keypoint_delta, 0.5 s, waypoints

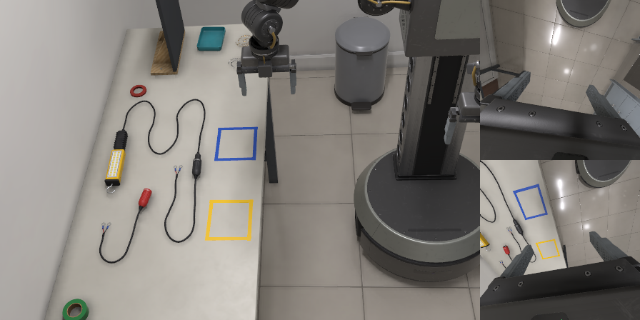R -40 1056 1114, 0 100 -2, 100 0 -6, 110. L 413 1056 909, -5 100 1, 100 5 -6, 110. Camera 1348, -8 76 64, 99 10 0

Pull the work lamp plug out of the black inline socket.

R297509560564494444432494455 L446495546309496519442421509
